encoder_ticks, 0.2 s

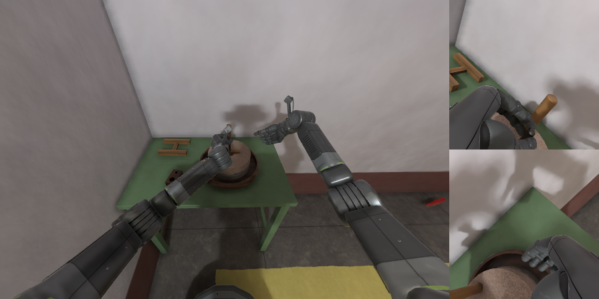R joints 63 20 -30 54 51 -68 85, 716 -167 210, 25 82 -52, 58 -55 -60, 76, tips 15 1 124, 21 92 126, 4 92 125, -13 92 122, -27 93 108. L joints 52 3 -54 68 -16 -55 137, 702 -16 194, 69 -59 -43, -64 -77 3, 7, tips 15 -35 125, 25 -57 126, 6 -58 125, -10 -43 56, -22 -42 51. Torso joints 295. Base. Camera 99 14 656, 75 -1 -66, -1 -100 1
2763,2276,1704,2660,2630,1272,3016,76,15,1,124,21,92,126,4,92,125,-13,92,122,-27,93,108,2645,2084,1436,2824,1866,1421,3604,7,15,-35,125,25,-57,126,6,-58,125,-10,-43,56,-22,-42,51,295,0,0,2048

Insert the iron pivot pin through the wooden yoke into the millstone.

2762,2276,1704,2660,2630,1272,3016,76,15,2,124,21,92,126,4,92,125,-13,93,122,-27,94,107,2642,2084,1436,2821,1862,1425,3607,0,17,-45,122,23,-52,124,6,-55,124,-10,-42,56,-21,-41,51,295,0,0,2048
